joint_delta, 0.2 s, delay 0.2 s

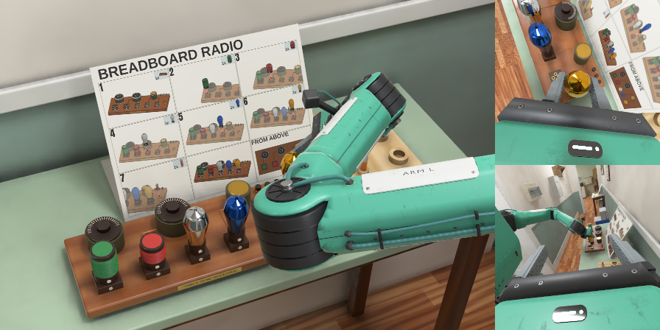R joints 27 37 8 119 -60 79 -29, 480 -225 461, 9 99 -7, 99 -10 -9, 110. L joints 68 54 -88 117 -146 97 111, 573 334 154, 44 46 -77, 72 -69 0, 43. Torso joints 727. Camera -190 1024 1082, 59 -45 -67, -60 -80 1

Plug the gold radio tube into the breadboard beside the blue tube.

L482511529471536573595488
